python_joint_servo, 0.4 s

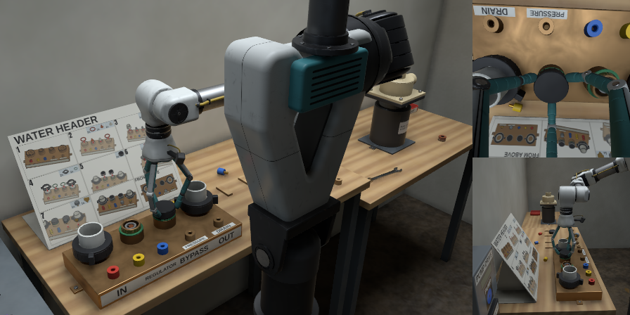R joints 63 30 -89 116 64 -89 23, 456 -24 97, 0 0 -100, 46 89 0, 52, tips 0 -32 199, 27 16 199, -28 17 199. Torso joints 498. Base. Camera -442 513 787, 67 -58 -47, -65 -76 1
arm.servo_j([1.105, 0.528, -1.554, 2.022, 1.112, -1.554, 0.402])
arm.gripper.move(0.052)
arm.move_thumb(0.000, -0.032, 0.199)
arm.move_index(0.027, 0.016, 0.199)
arm.move_middle(-0.028, 0.017, 0.199)
torso.move(0.498)
base.move(0.000, 0.000, 0.000)

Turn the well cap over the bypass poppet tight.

arm.servo_j([0.966, 0.507, -1.398, 2.018, 1.034, -1.674, 1.483])
arm.gripper.move(0.037)
arm.move_thumb(0.000, -0.018, 0.196)
arm.move_index(0.010, 0.006, 0.194)
arm.move_middle(-0.011, 0.003, 0.194)
